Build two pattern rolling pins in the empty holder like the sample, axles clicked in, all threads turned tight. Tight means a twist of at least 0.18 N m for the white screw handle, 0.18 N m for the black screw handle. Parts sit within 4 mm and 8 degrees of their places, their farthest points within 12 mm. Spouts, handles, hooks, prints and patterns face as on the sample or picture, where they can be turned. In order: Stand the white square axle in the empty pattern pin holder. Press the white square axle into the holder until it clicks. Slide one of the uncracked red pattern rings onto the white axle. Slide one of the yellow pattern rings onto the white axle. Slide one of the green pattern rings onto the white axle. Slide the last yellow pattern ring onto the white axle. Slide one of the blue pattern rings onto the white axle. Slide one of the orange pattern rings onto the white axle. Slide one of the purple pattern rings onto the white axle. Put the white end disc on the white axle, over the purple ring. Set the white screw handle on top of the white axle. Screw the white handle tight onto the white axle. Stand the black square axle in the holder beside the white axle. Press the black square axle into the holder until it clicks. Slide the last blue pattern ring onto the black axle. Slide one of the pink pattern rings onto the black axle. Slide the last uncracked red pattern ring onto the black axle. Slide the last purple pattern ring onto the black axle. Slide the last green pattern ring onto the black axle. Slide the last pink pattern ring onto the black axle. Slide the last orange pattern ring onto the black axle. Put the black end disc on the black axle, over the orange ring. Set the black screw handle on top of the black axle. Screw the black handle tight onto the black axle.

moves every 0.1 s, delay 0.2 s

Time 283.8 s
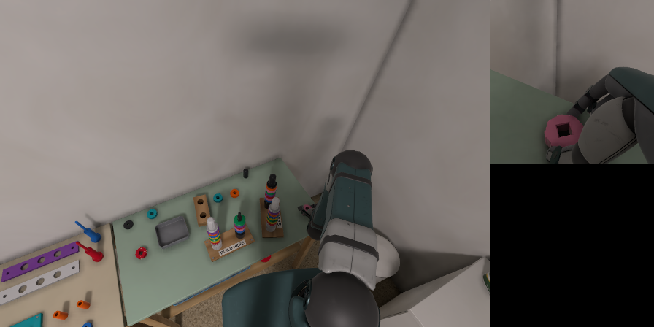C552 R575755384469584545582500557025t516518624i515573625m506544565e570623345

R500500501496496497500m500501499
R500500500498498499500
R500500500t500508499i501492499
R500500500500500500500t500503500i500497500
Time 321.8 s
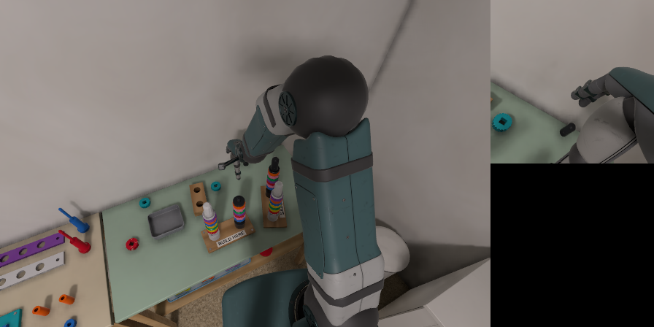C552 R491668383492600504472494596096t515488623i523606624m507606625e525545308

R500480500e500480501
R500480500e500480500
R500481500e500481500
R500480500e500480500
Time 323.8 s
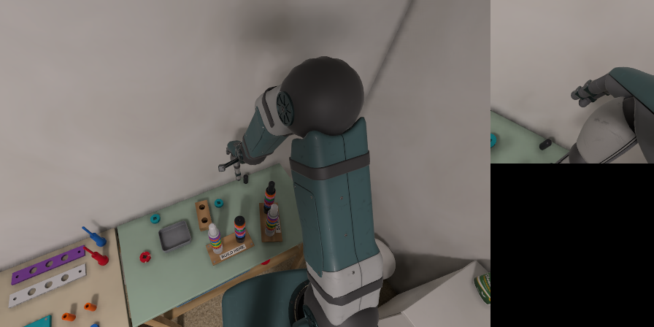C552 R491670383492600504472494596096t515488623i523606624m507606625e524546309

R501485503501499499500t500517501i500488501m500488500
R501472505502498498500t500516501m500488500
R502460508502497497500t500513500i501488500m500488500
R502451510502496497500t500512500i501489500m500488500
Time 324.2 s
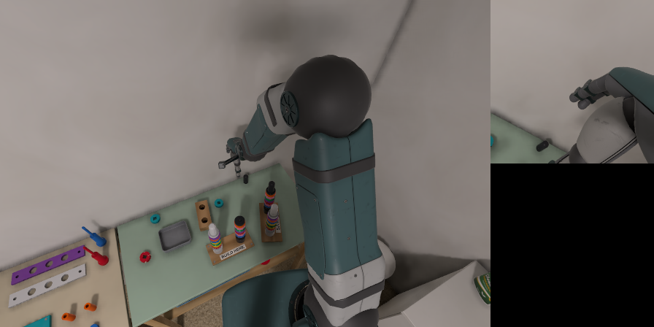C552 R491664385494600505470493595080t515501624i523595626m506596625e526543305

R502446511502496496500t500514500i500488500m500488500
R502445512502496496500t500507500i500489500m500488500
R502445512503496496500t500504500i500490500m500489500
R502446511503496496500t500502500i500495500m500495500
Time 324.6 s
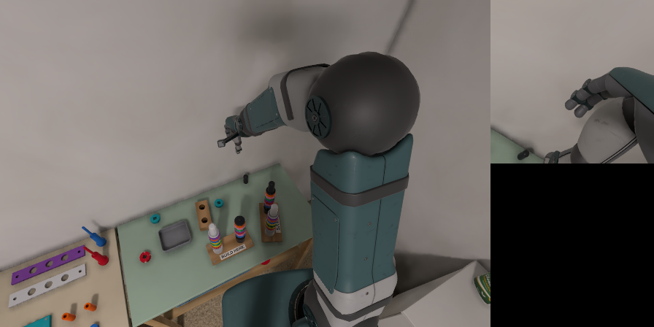C552 R492641390499600509464492593052t515515624i524582626m506582625e531537294

R502451511502496496500t500503500i500496500m500496500
R503467513503496496500t500503500
R503487515503495495500i500497500m500498500
R503515515503495495500i500499500
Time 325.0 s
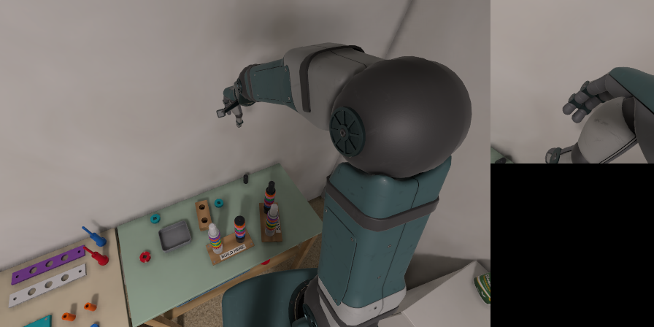C552 R493621395504599513457490590043t515517624i524575626m506575625e533535288

R502538515503495495500t500501500
R502550514503495495500i500501500
R503553514503495495500
R503554514503495495500
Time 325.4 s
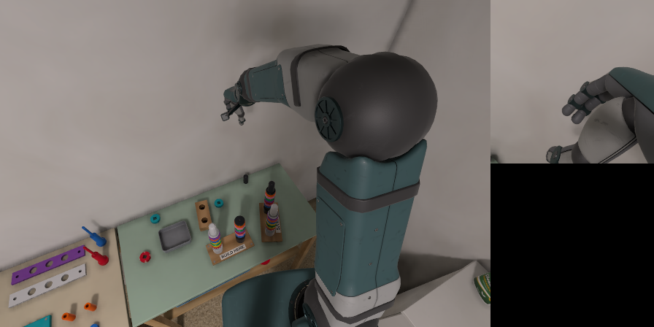C552 R494634401511598518449490586041t515518624i524574626m506574625e530539298

R503555514504495495500m500501500
R503554513504495495500
R503554513503495495500
R503554514503496495500
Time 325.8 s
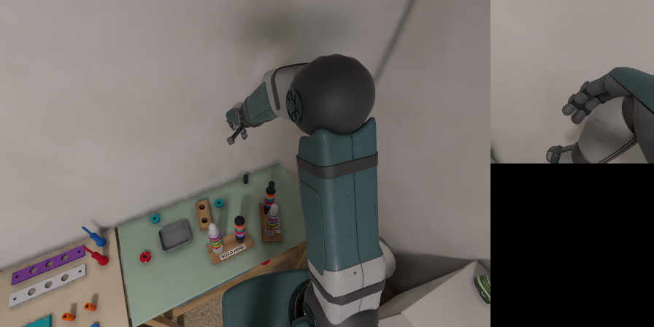C552 R496658408517596524442490581041t515519624i524575626m506575625e526548313

R503554514503495495500
R502553514504495495500
R502553514504495495500
R503554513503495495500
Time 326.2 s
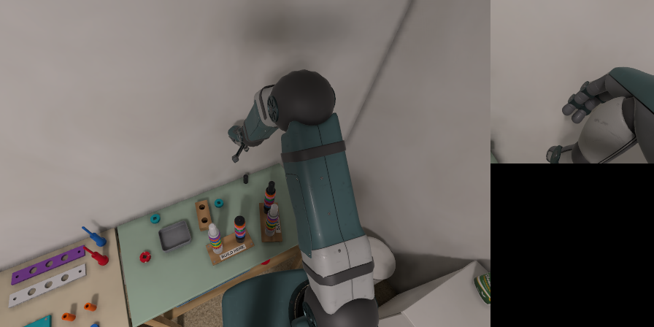C552 R497682414522593529436492576042t515519624i524575626m506575625e522564328

R503554513503495495500
R502554514503495495500
R502554514503495495500
R502553514504495495500
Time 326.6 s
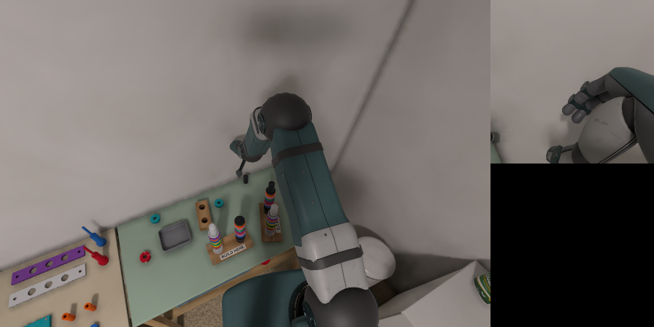C552 R499706421528590535430494571042t515519624i524575626m506575625e520584340

R502553514504495495500
R502554514503495495500
R502553514503495495500
R502550512503496495500
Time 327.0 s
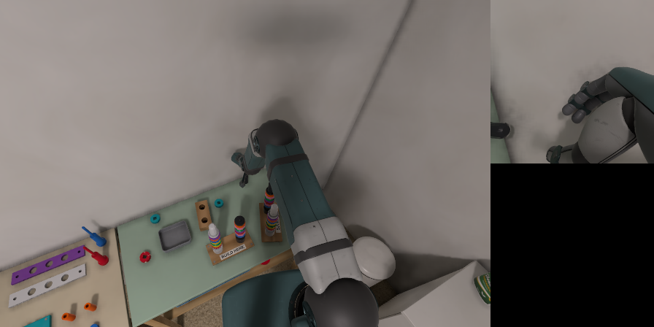C552 R500730427532585541424497565042t515519624i524575626m506575625e519608346

R502544511503496496500
R501531508502497497500
R500517506502498498500m500501500
R499508506
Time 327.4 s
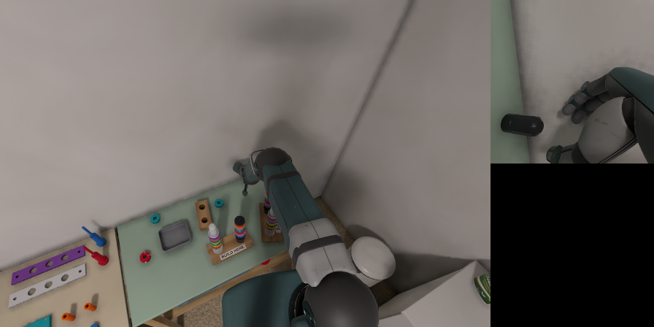C552 R501749432535581546421500561041t515519624i524575626m506573625e519630347

Rm500503500
R501499505m500505500
Rm500507501
R502499505m500508501
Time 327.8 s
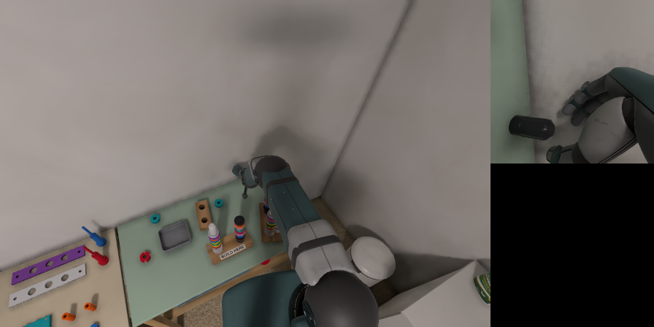C552 R500751432535580548420499560039t515519624i524575626m506570625e519633346

R503505508m500509501
R504512510
R504519511m500510500
R505522511
R506517512m500512500
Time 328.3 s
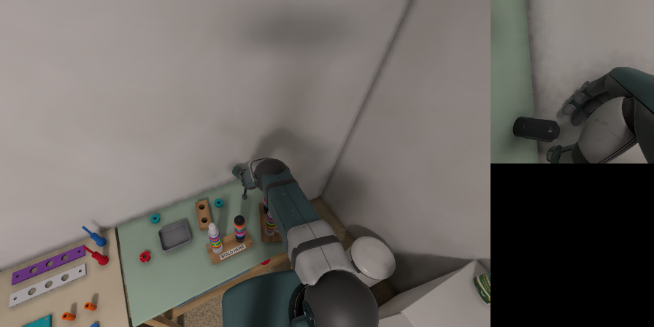C552 R500755433535580549420498560039t515519624i524575626m506571625e519640345

R507508512t500506500i500493500m500500501
R508502512t500512500i500488500m500497501
R509501512i500494500m500496501
Rt500505500i500494500m500498500
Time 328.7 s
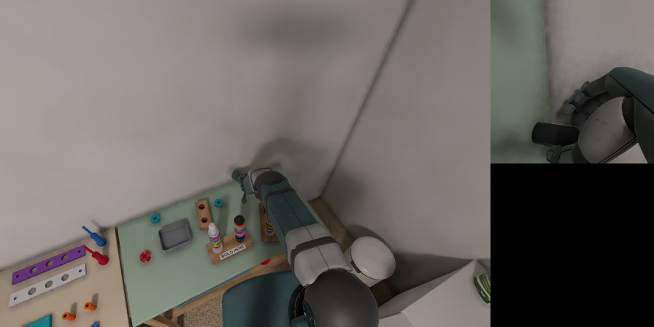C552 R498760433534580550420497559033t515522624i524571626m506567625e519646343

Rt500501500i500498500
Rt500504498i499496499m499498499
Rt501509497i499496498m499497498
Rt501510497
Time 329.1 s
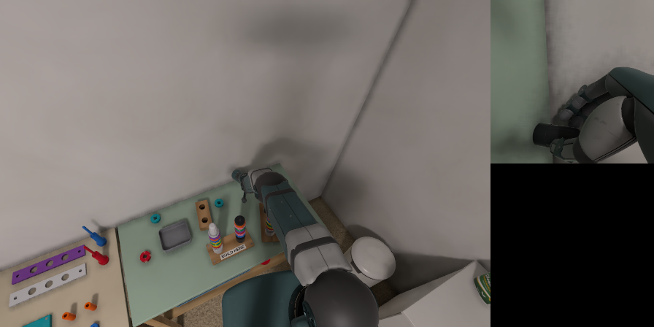C552 R499761433535580549419499559021t515527625i524564626m507562625e520646342

Rt501511498i500496500m499496499
Rt500509498i500498500
hold
Rt500507498
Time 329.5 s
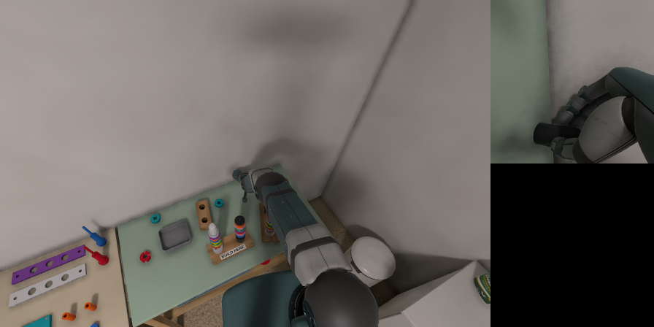C552 R500761433535580548419500559017t516530624i523559624m507563625e520646342

Rt500505499i500501500m499496498
R504497506t499504499m499497498
R504492505i500502500
R504484504
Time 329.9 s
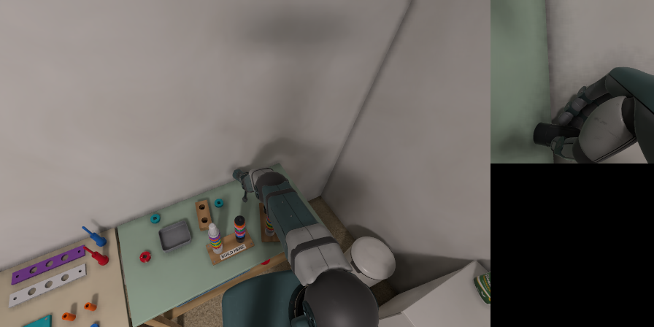C552 R500761433536580548420500559017t516529624i523559624m507562625e521646342

R502471499t499507498i500500501m500497498
R501461490t500509498i500498500m500496498
R500459476499499500500m500494498
R498461465499498500500t499508498i500498499m499493498
